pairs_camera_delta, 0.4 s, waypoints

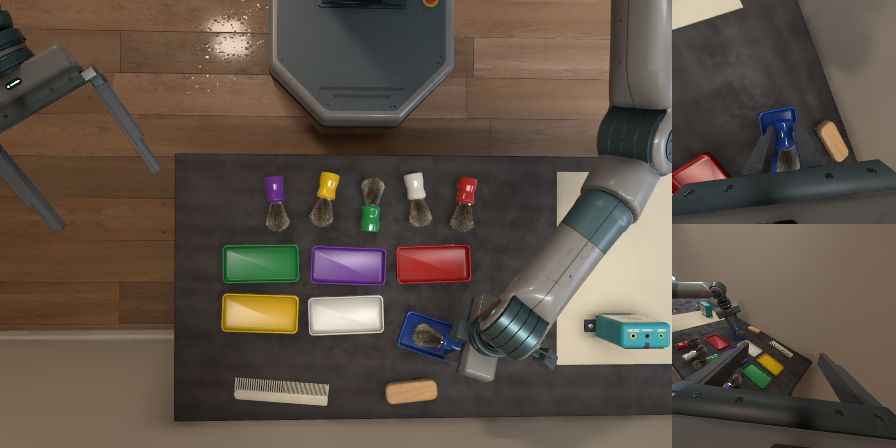R -292 -40 658, 48 80 36, -84 54 -8, 128. L 219 227 967, -10 32 94, -30 89 -34, 32. Camera 986, 4 0 -100

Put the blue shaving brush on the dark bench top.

R: rotation rx=-0.1 ry=-0.1 rz=+0.0 | L: position x=+25 y=-18 z=-61 rotation rx=-0.1 ry=-0.1 rz=+0.0 grip=-32
